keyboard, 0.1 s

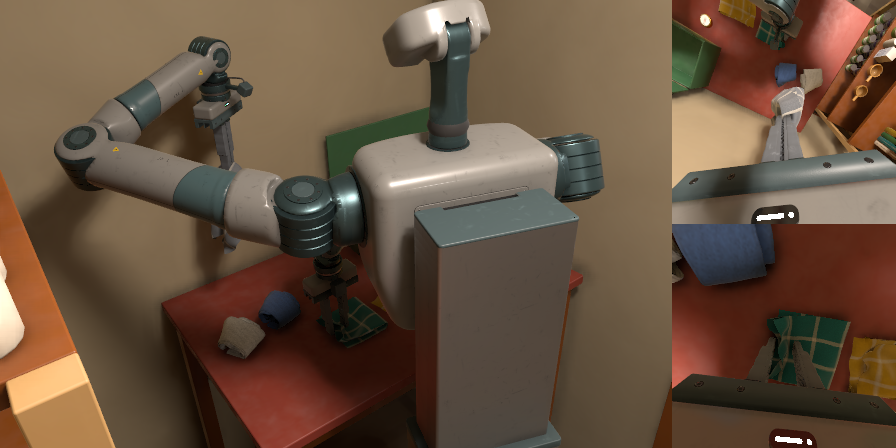R -67 966 1156, 4 100 3, 83 -5 56, 33. L -294 558 1264, -2 100 3, -36 2 -93, 2. Base. Camera 980, -4 50 86, 100 7 0

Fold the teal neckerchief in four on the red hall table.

R> d1 w1 x6 L> z4
